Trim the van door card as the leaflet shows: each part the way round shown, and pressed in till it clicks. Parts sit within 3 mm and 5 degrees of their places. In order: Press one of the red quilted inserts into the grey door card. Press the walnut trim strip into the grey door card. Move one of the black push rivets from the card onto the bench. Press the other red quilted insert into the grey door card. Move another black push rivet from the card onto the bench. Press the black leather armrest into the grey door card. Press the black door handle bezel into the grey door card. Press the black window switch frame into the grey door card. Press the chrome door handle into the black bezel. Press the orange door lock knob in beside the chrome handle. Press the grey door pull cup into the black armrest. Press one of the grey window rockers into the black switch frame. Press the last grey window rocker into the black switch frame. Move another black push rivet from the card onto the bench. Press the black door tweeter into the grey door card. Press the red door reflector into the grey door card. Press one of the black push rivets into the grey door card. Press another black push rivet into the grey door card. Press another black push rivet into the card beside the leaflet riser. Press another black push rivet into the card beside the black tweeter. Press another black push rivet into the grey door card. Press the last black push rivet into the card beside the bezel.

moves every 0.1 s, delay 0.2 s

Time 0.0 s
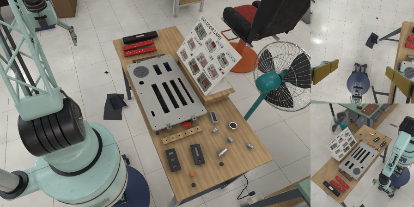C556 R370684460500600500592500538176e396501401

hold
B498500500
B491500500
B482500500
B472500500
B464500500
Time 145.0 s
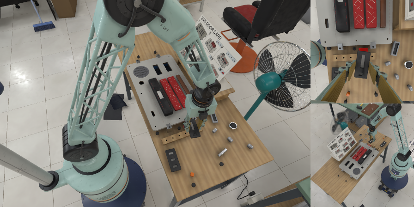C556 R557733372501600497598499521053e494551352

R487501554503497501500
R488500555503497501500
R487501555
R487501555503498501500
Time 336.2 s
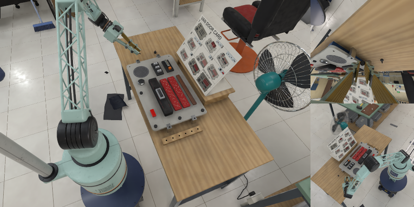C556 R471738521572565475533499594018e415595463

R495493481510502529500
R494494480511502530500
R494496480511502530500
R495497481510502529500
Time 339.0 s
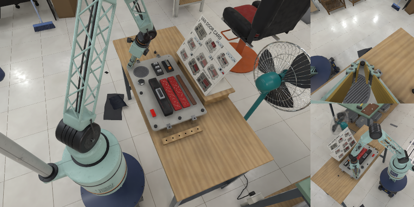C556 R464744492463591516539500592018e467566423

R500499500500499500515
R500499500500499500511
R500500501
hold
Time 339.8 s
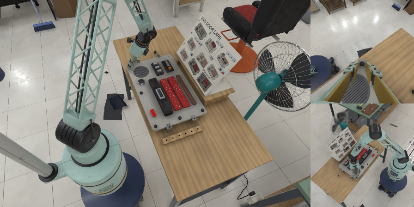C556 R464743492463591516539500592029e466566422

R498486501495500489471
R496494502493500485500
R495498502492500483500
R493499503493500483500
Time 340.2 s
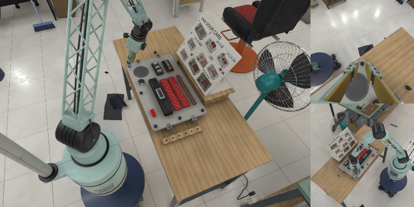C556 R463736492475596510539500592028e457561418

R494501503494500485500
R496503502495500488500
R497505502496500492500
R498504501498500495500
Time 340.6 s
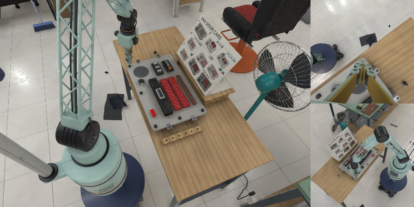C556 R461737493496600502539500592000e445560420

hold
hold
hold
R499501500
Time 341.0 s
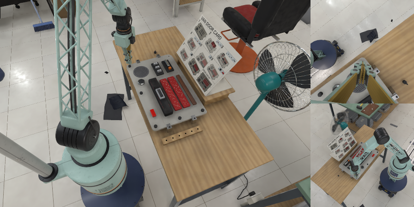C556 R460737493500600500539500592000e443560422

R500505500
R500508500
R500508500
R500506500
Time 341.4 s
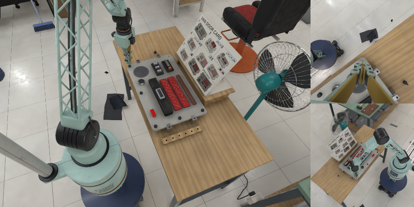C556 R460739494500600500539500592000e443561423

R500506500
R500507500
R500506500
R500505500
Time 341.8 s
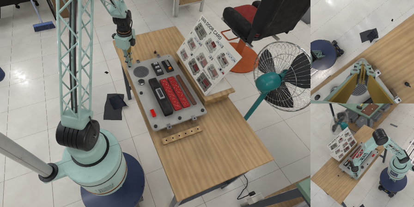C556 R460742494500600500539500592000e444563425

R500503500
hold
hold
R504492504500500501500
R508482510501500502500
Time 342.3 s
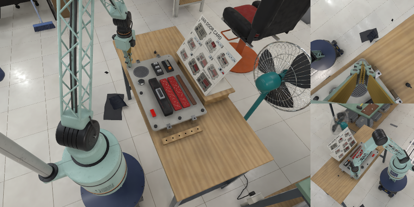C556 R460743494500600500539500592000e444563426

R518481522501499504500
R527488534502498507500
R532495540503498509500
R533498541505498510500
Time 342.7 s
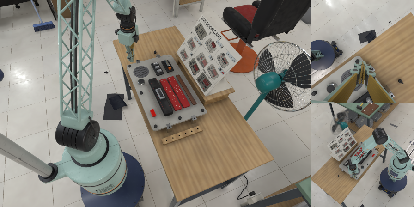C556 R467737503495600502538501593000e449564426

R534500542505498510500
R535501543506498511500
R533501542506498511500
R533502542506498511500
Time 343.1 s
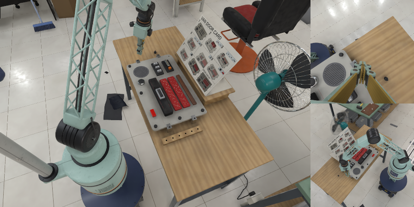C556 R481736521480598506534502594000e465574435

R533506542506499510500
R532511539506499509500
R525517533505499507500
R519523524504500505500
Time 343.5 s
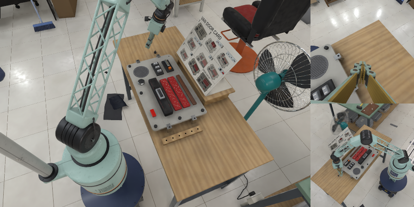C556 R495738538465593509531502595000e480590445

R510522514
R504518505
R500509501
hold
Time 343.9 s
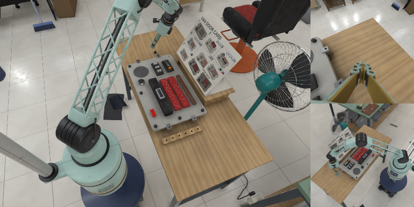C556 R500746545461591511530502595000e487601452

R500500500
hold
R500501500
R500504500
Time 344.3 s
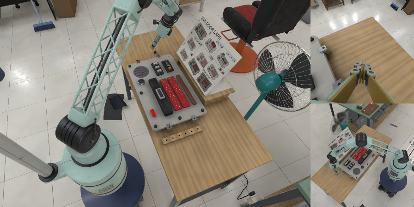C556 R501747545461591512531500595000e487600451

R501507500
R502508500
R503507499
R505504498
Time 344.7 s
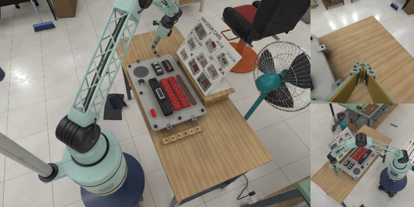C556 R501750545461591512531500595000e488602452

R507501497
R509499497
R509500497
R509500497
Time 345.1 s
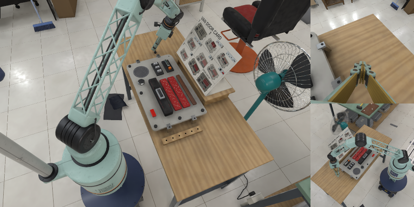C556 R504751544461591512531500595000e489602452

R508500498
R508501498
R507503498
R507504497
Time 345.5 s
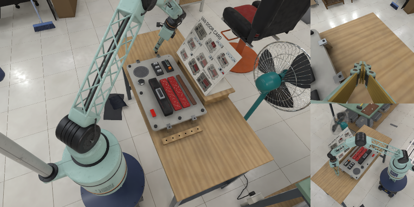C556 R507751543461591512531500595000e492603451

R507505497
hold
hold
hold
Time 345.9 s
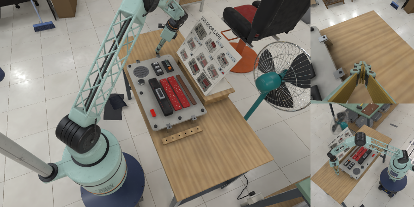C556 R510752542461591513531500595000e494604451

hold
R500497500500500500534
R499494501
R499492501
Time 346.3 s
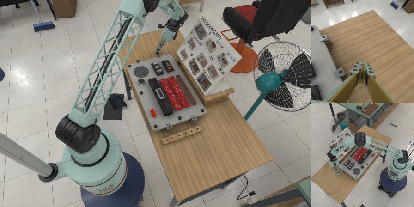C556 R510752542461591512531500595000e493604451

R498492500
R498492500
R499492501
R499492501
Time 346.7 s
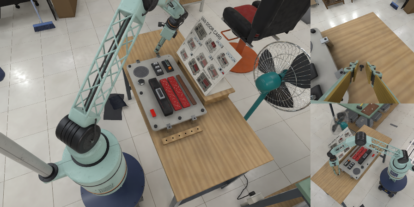C556 R509748542461591513531500595040e492602450

R499493500
R499496500
R500499500
hold
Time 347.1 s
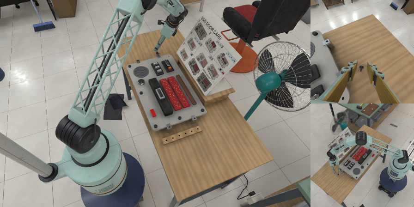C556 R509746542461591513531500595040e491601449

hold
R499497500498500495500
R498493500496500488500
R497493501494500480500
R498496501492501475500
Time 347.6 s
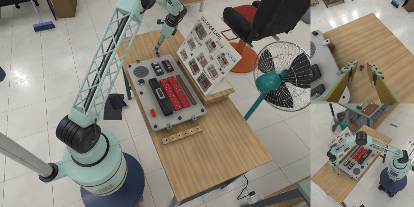C556 R509744542468594510531500595040e487598449

R497497502490501473500
R497497502490500472500
R497498502490500471500
R497498502490501470500
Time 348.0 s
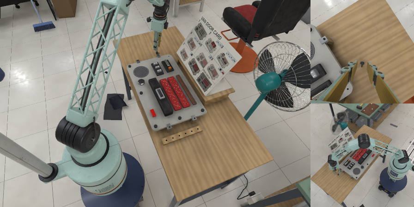C556 R508743542502600499532500595040e470592452

R498498502490501470500
R498500502489500470500
R497499502489500470500
R497499502489501470500
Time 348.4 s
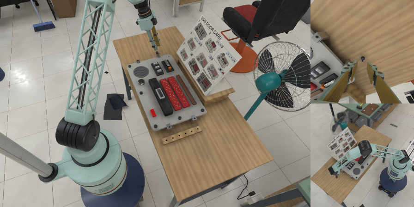C556 R507743542541590485533500594040e452597462

R497499502489501469500
R496500502489500470500
R496499502490500472500
R497500502491500475500
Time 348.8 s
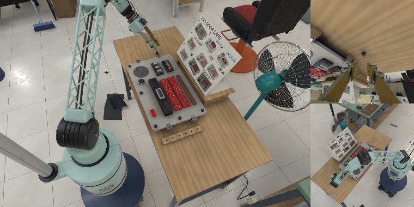C556 R506742543572564473535500594040e437612475

R497505502493500482500
R497509501496500490500
R499507499498500495500
hold
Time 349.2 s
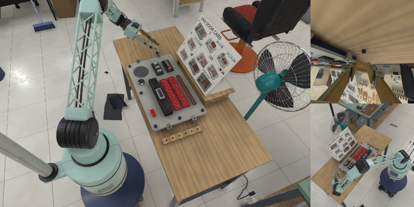C556 R505744544585543468535500594040e430627484

hold
hold
R500510500
R500520500500499500500
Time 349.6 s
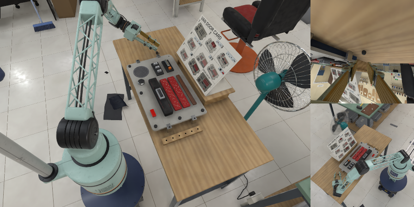C556 R505745543586541468535500594040e429629485

R500524500
R499520500
R500515500
R500509500
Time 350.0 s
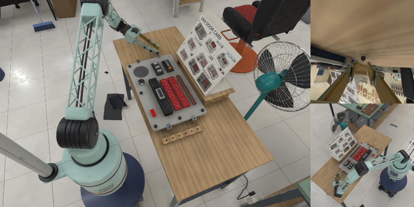C556 R505754543586540469534500594040e429635487

R500504500
hold
hold
R500500500500500500468
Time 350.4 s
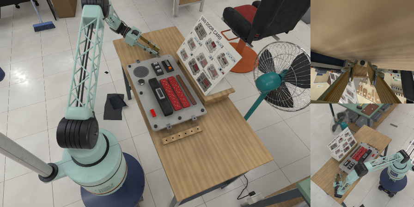C556 R505756543586540469534500594040e429637488

hold
hold
hold
hold
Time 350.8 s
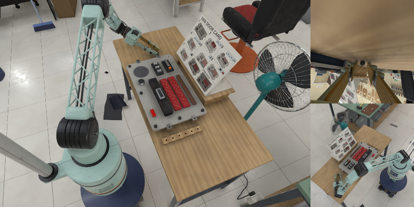C556 R505756543586540469534500594030e429637488

hold
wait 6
R500488499
R501475498501501501500
R504465495502504504500
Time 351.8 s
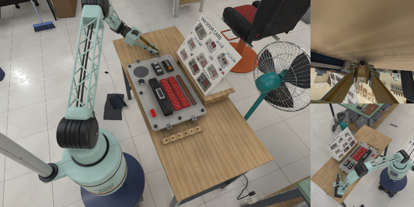C556 R505756543586540469534500594018e429636488

R508465492503509508500
R510473490506515513500
R510482490509520517500
R510488490510522518500
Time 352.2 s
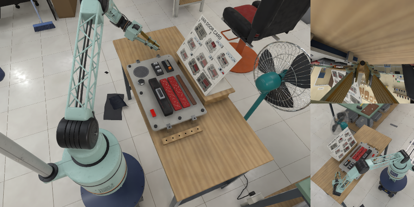C556 R507742541580548464541499591018e435623481

R510491490512522517500
R509493490514522516500
R509495490515522516500
R509495490517522515500
